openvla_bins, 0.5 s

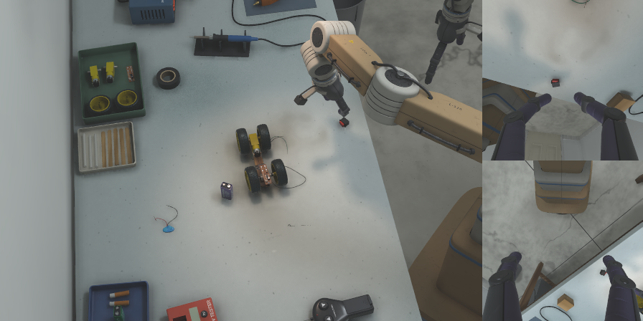R 479 -239 1891, 5 57 82, -61 67 -43, 126, tips 0 -74 146, 0 74 147. L 225 -139 1946, 25 36 90, -59 -69 43, 35, tips 0 26 146, 0 -26 147. Camera 1617, -4 -57 -82

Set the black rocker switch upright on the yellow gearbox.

128 128 128 128 128 128 255 128 128 128 128 128 128 147 136 144 144 148 94 71 128 128 128 128 128 128
